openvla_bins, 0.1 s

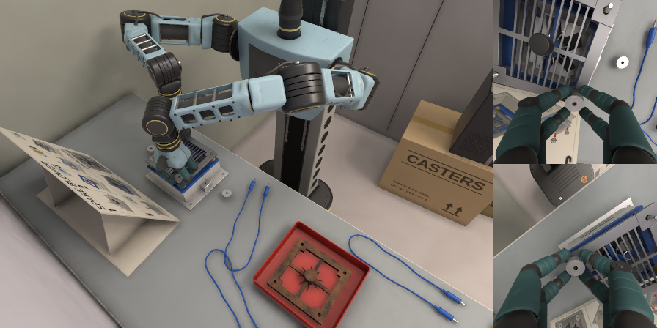R -198 -100 979, 4 62 78, 30 74 -60, 12, tips 19 -14 131, 19 14 131, -19 14 131, -19 -14 132. L -179 35 871, 3 62 78, 93 26 -25, 12, tips 19 14 131, 19 -14 131, -19 -14 131, -19 14 131. Base. Camera 806, -3 -62 -78

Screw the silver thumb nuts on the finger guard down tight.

128 128 128 128 128 128 27 128 128 128 128 128 128 128 128 128 128 128 128 128 128 128 128 128 128 28 128 128 128 128 128 128 128 128 128 128 128 128 128 128 128
